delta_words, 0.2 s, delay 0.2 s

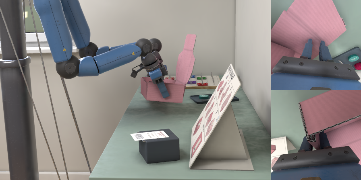R 113 399 1860, 39 91 15, -3 -15 99, 24. L 104 448 2154, 9 99 -8, 74 -2 67, 25. Base. Camera 517, -1 20 98, 100 4 0

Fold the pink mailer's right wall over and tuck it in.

R right 13 down 45 away 73 tipaway 11 ccw 1 tipleft 9 close 6 L left 2 down 10 away 57 tipnear 1 ccw 29 tipright 1 close 13 B500500500
